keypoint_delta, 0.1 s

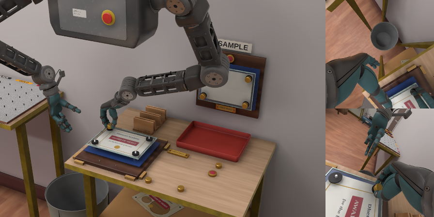R -208 949 1616, 0 100 -1, -76 0 65, 16, tips 15 30 124, 23 61 125, 6 60 124, -10 44 55. L -360 931 1619, 78 50 -37, 45 -87 -21, 96, tips 15 12 123, 24 -106 124, 6 -106 125, -10 -41 66. Base. Camera 1025, 1 47 88, 100 -1 0

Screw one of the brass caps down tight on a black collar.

R500502500481500504519500496t501514496i499493497m500495498r500500500 L499500500t500500500i500500501m500500500r500500500 B500500500
